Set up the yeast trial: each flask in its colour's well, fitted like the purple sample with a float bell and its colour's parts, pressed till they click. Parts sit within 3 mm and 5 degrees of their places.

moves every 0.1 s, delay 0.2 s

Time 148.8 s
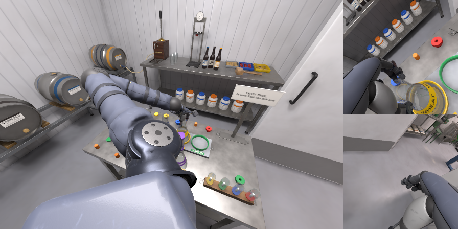C541 R620561240500600500597500526096t515488623i521606624m504606625r487607622l472604602e599535155 L522627379500600500451500413045t515483624i524423625m506423625r490459561l478460555e437544346 E575541

L500490499t500507500i500493500m500493500r500500502l500500502e495502496
L499481500501500500500r500500502l500500501e493499493
L498472501501497500500r500500502
L497467501500493500500r500500502
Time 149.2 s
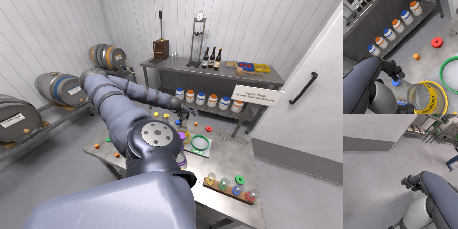C541 R620561240500600500597500526096t515488623i521606624m504606625r487607622l472604602e599535155 L522625379500600500451500413056t515489624i524418625m506418625r490459564l479461559e436544345 E575541

L493467502500488500500
L489471505500484500500
L484477507500482500500
L481482509500482500500
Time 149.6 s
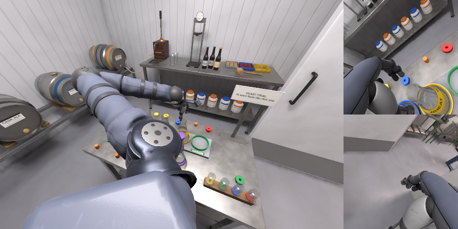C541 R620562240500600500597500526096t515488623i521606624m504606625r487607622l472604602e599535155 L520613380500600500460500409059t515490624i524416625m506416625r490459566l479461559e434542342 E575541

L478487510500481500500
L477491510500480500500e495501495
L476494510500481500500e495503495
L474496510500481500500
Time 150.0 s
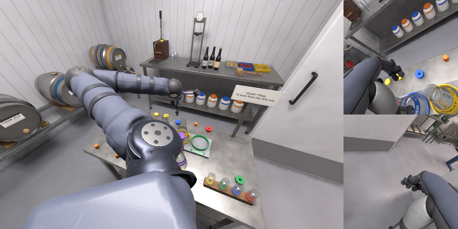C541 R620561240500600500597500526096t515488623i521606624m504606625r487607622l472604602e599535155 L511604384500600500489500401059t515490624i524416625m506416625r490459566l479461559e431540339 E575541

L473498511500480501500
L473499510500480501500
L474500510500481500500
L473501510500481500500
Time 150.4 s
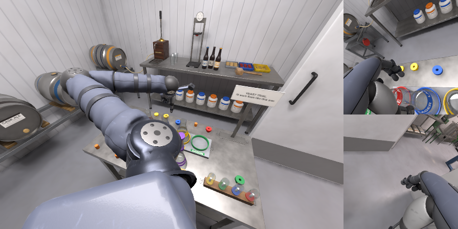C541 R620562240500600500597500526096t515488623i521606624m504606625r487607622l472604602e599535155 L500603388500600500518500402059t515490624i524416625m506416625r490459566l479461559e429541337 E575541

L472502509500481500500
L472502509500481500500
L472503509500480501500
L472503508500480501500
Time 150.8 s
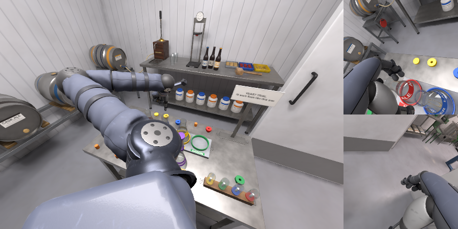C541 R620562240500600500597500526096t515488623i521606624m504606625r487607622l472604602e599535155 L490604392500600500542500409059t515490624i524416625m506416625r490459566l479461559e428540335 E575541

L472503508500481500500e499503499
L472503508500481500500e497504498
L471504508500481500500
L471504507500481500500
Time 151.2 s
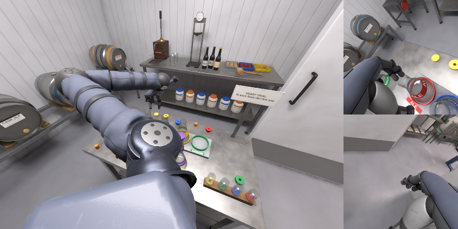C541 R620562240500600500597500526096t515488623i521606624m504606625r487607622l472604602e599535155 L478605396500600500566500425059t515490624i524416625m506416625r490459566l479461559e427540334 E575541

L470505507500480501500
L470505506500480501500
L469505506500481500500
L468505505500481500500
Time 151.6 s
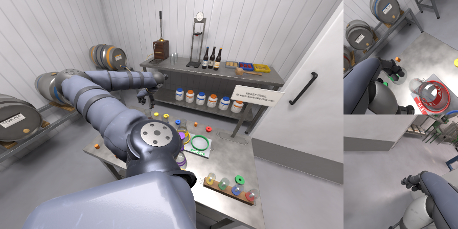C541 R620562240500600500597500526096t515488623i521606624m504606625r487607622l472604602e599535155 L465607399500600500585500447059t515490624i524416625m506416625r490459566l479461559e427541334 E575541

L467506505500481500500
L466506505501481500500e499506500
L465506503500480501500e499507500
L463506502500480501500
